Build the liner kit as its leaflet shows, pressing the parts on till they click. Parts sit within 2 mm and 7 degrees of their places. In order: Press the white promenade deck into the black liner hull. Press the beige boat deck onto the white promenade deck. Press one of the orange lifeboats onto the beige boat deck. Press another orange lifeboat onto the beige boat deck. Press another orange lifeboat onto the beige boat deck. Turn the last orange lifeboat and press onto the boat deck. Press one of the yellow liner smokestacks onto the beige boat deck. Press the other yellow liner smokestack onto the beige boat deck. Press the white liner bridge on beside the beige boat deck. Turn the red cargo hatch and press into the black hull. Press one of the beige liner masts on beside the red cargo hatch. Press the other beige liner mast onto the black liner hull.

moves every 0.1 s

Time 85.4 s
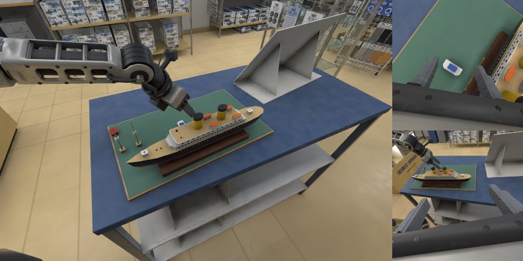C546 R590533288441540570574491567110e615570208 L486591358536585540574500433068e402531308 E513546

L499516503501518499500
L500516501501518499500e496505498
L500516500501517499500e498505499
L500517500501514499500e499508499
L500519500501511499500e500508500
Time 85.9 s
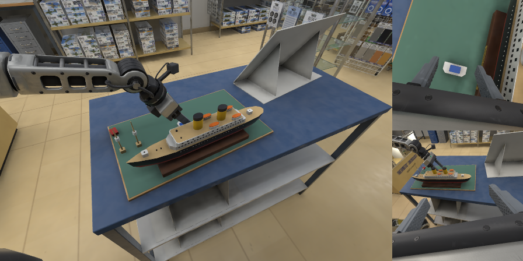C546 R590533288441540570574491567110e615570208 L486600358548583528551500414068e400535307 E513546

L500512500e500504500
L500504500500502500500
hold
hold
L500508500
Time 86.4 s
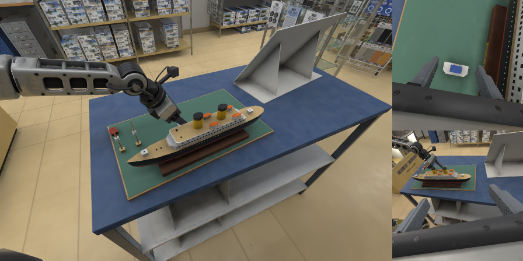C546 R590533288441540570574491567110e615570208 L486602358549583527548500412068e400536307 E513546

L500516500
L500518500
L501514500
L500510500
L500505500
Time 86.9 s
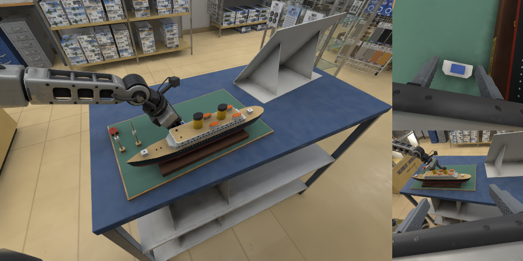C546 R590533288441540570574491567110e615570208 L486609358549583527548500412068e402539308 E513546

L500502500
hold
L500501500500500500460
L500500500500500500460
L500500500500500500460
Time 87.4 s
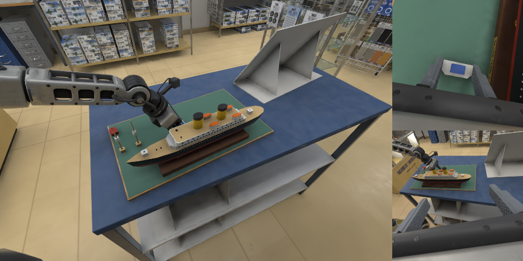C546 R590533288441540570574491567110e615570208 L487610358549583527548500412051e402539308 E513546

L500500500500500500490
L500500500500500500490
L500500500500500500490
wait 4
L500483499
L500466499
L500454498
L500450495
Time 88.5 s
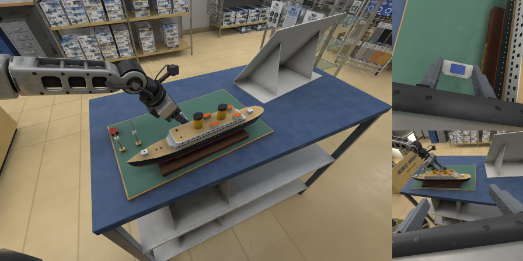C546 R590533288441540570574491567110e615570208 L486597358549583527548500412051e399535307 E513546

L500448491e491478493
L500451485e491478492
L501461473
L501474461
L501492453
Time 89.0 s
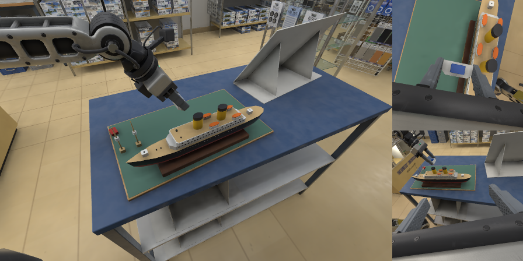C546 R590533288441540570574491567110e615570208 L487574346549583527548500412051e394526302 E513546

L501508453
L501518464
L501520477
L501514488
hold
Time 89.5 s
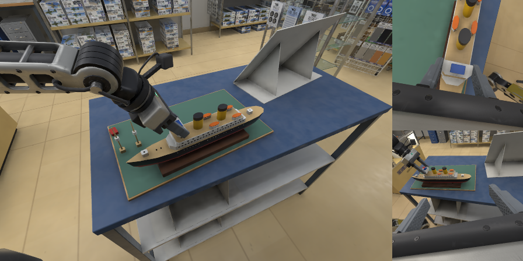C546 R590533288441540570574491567110e615570208 L487581329549583527548500412051e390529298 E513546

hold
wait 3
L500499501
hold
hold
hold
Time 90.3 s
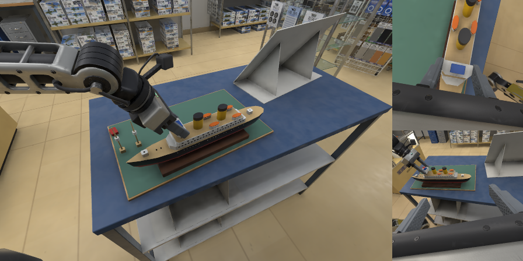C546 R590533288441540570574491567110e615570208 L487581329549583527548500412051e390529298 E513546

L500503500
L499506500
L499506500
L500504500
L500504500
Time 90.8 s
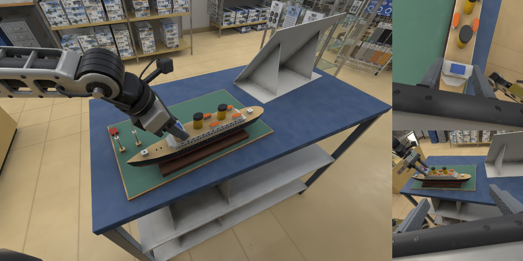C546 R590533288441540570574491567110e615570208 L487583329549583527548500412051e390529299 E513546

L500505500e502498501
L500507500
L500509500
L499511500
L499513500
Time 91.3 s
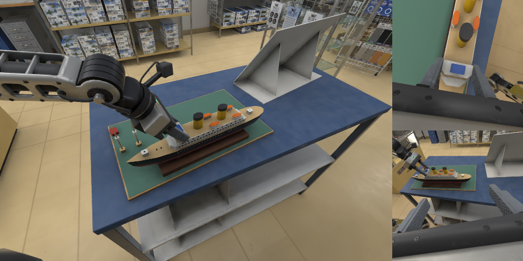C546 R590533288441540570574491567110e615570209 L487585330550582528548500412051e390529299 E513546

L500513500
hold
hold
L499508500
L499503500
L500501500
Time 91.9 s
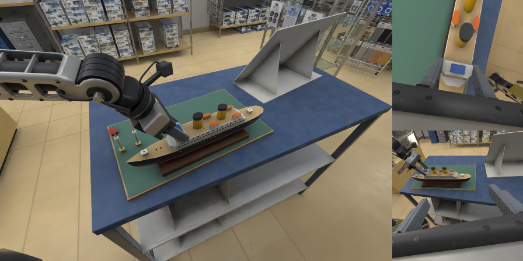C546 R590533288441540570574491567110e615570208 L487585329550583527548500412051e390529298 E513546

L500499500
hold
L500498500
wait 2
L500498500500500500511
hold
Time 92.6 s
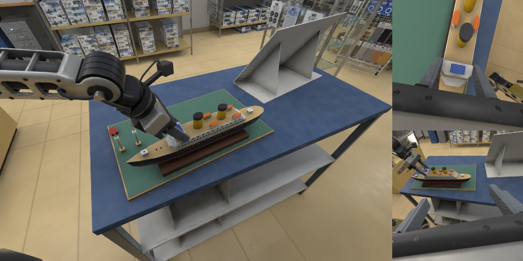C546 R590533288441540570574491567110e615570208 L487584329549583527548500412063e390529299 E513546

hold
hold
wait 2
L499484501
L496468502500498500476
L487467506499492501500
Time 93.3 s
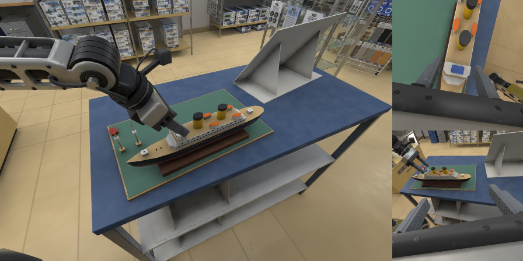C546 R590533288441540570574491567110e615570208 L486577330549583527549500413045e389527297 E513546

L478476510498486502500
L474486513498483502500
L474495513498482502500e494494491
L475501512498481503500e494495493
L475503512498481503500
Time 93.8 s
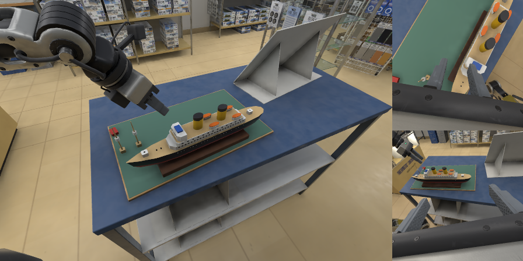C546 R590533288441540570574491567110e615570208 L473571336536586538573499432038e385524292 E513546

L474506511498482502500
L474507512498482502500
L475508511498482502500
L475507511498481501500
L475508510498481501500
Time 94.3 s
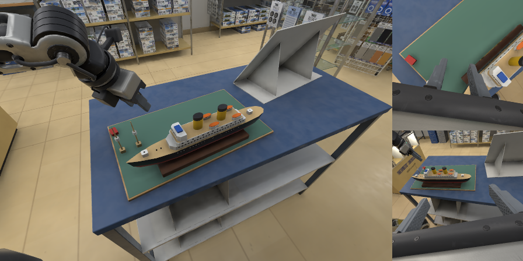C546 R590533288441540570574491567110e615570208 L459574342519588544592500461038e383526289 E513546

L475509510497482501500
L476510510497482501500
L476510510497482501500
L476511509497482501500
L477512509497482501500
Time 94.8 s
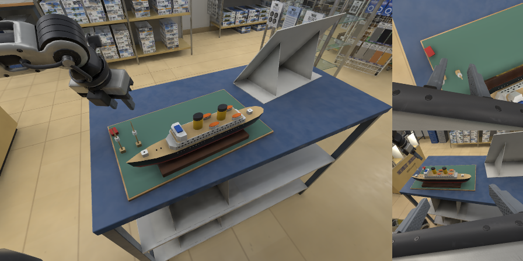C546 R590533288441540570574491567110e615570208 L446580347502591542600500495038e382528289 E513546

L478513509498482500500
L479514508498482500500
L479516507497481500500e502501503
L481517507497481499500e503500504
L483519506498482499500e504502505
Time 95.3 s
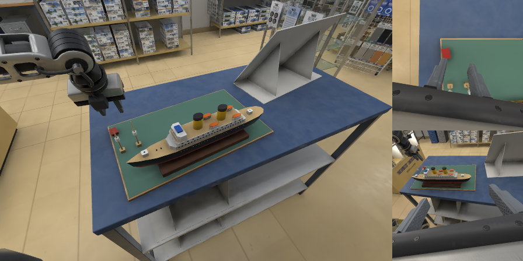C546 R590533288441540570574491567110e615570208 L434588352489593535595500530038e382529290 E513546

L484521505498482499500
L486523504498482499500
L489525503498483499500
L492528502498486499500
L495528501499491499500
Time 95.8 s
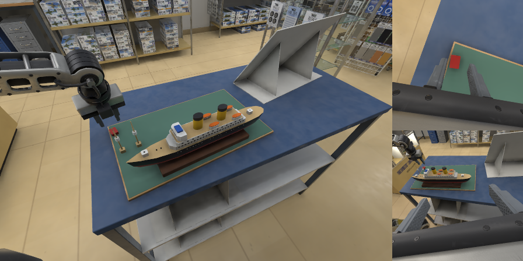C546 R590533288441540570574491567110e615570208 L427601354481594527581500558038e385532293 E513546

L498518501500495500500
hold
L500500500
hold
hold
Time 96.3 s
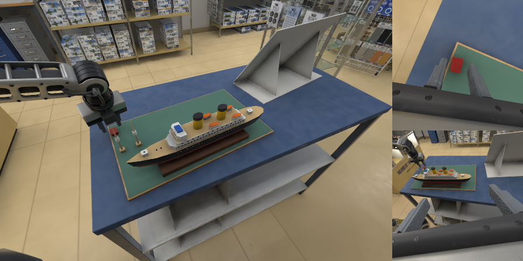C546 R590533288441540570574491567110e615570208 L427606354480594526578500562038e386533294 E513546

hold
L500508500
L499515500
L499513500
L500507500
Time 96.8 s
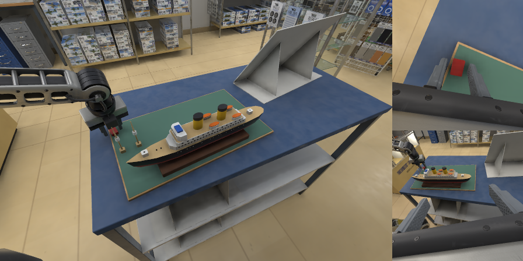C546 R590533288441540570574491567110e615570208 L426610354480594526578500562038e386535295 E513546

hold
hold
L500500500500500500462
hold
hold
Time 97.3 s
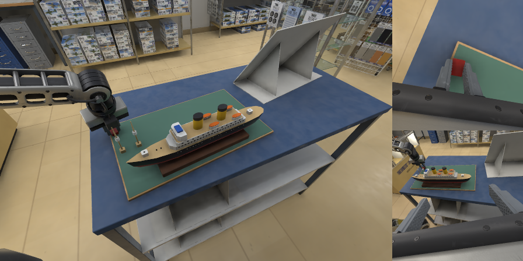C546 R590533288441540570574491567110e615570208 L427611354480594526578500562021e387535295 E513546

hold
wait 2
L500484500499501500500
L501469500499503500500
L503465499500509500500e493488491
L505469497500515500500e492490490
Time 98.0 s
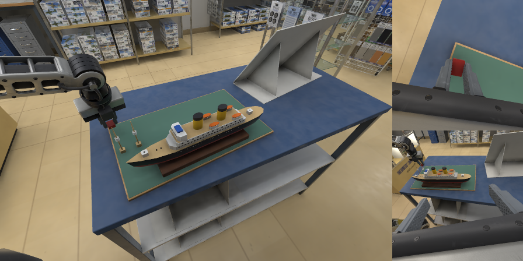C546 R590533288441540570574491567110e615570208 L427601354482595527582500557021e385532293 E513546

L506474496500518500500e493493490
L508478496500518500500e494494491
L510480495500518500500
L511481494500518500500
L513483492500518500500
